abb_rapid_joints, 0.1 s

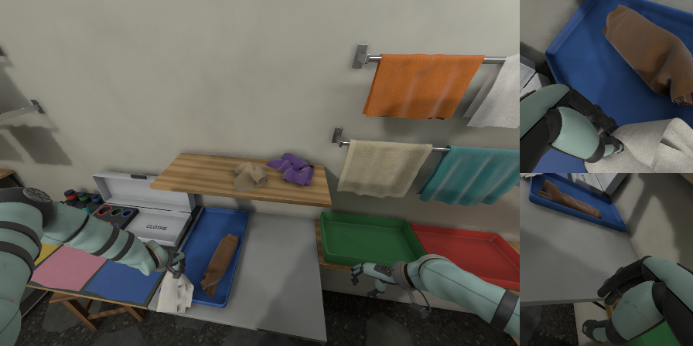R joints 23 69 -48 109 94 -45 -3, 373 -249 172, -13 11 -99, 67 74 0, 30, tips 13 18 104, 18 61 105, 4 61 105. L joints 70 64 -127 99 25 -30 117, 372 350 75, -24 0 -97, -97 0 24, 0, tips 11 -29 105, 18 -41 105, 3 -42 106. Torso joints 402. Base. Head 9 36. Camera 84 13 770, 80 12 -59, 15 -99 0
T_ROB_R: MoveAbsJ [22.8,69.0,-47.7,108.5,94.4,-44.9,-3.0], vmax, fine, tool0;
T_ROB_R: g_MoveTo 30.0;
T_ROB_R: Set_thumb [12.8,18.0,104.1];
T_ROB_R: Set_index [17.6,60.5,105.0];
T_ROB_R: Set_middle [3.9,60.7,104.8];
T_ROB_L: MoveAbsJ [70.2,64.3,-127.4,99.4,25.4,-30.0,116.8], vmax, fine, tool0;
T_ROB_L: g_MoveTo 0.0;
T_ROB_L: Set_thumb [10.6,-29.2,104.7];
T_ROB_L: Set_index [18.0,-41.0,105.1];
T_ROB_L: Set_middle [3.0,-41.7,105.9];
Set_torso [402.0];
Set_base [0.0,0.0,0.0];
Set_head [8.5,35.6];

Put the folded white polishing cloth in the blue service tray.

T_ROB_R: MoveAbsJ [22.9,69.1,-47.6,108.6,94.5,-45.0,-3.0], vmax, fine, tool0;
T_ROB_R: g_MoveTo 30.2;
T_ROB_R: Set_thumb [12.9,17.6,104.2];
T_ROB_R: Set_index [17.6,60.7,105.0];
T_ROB_R: Set_middle [3.9,60.8,104.9];
T_ROB_L: MoveAbsJ [72.0,59.5,-130.4,93.1,31.3,-24.8,112.5], vmax, fine, tool0;
T_ROB_L: Set_thumb [16.6,-59.7,89.8];
T_ROB_L: Set_index [15.1,-21.5,94.3];
T_ROB_L: Set_middle [4.8,-30.4,99.2];
Set_base [0.1,0.0,0.0];
Set_head [8.5,35.7];
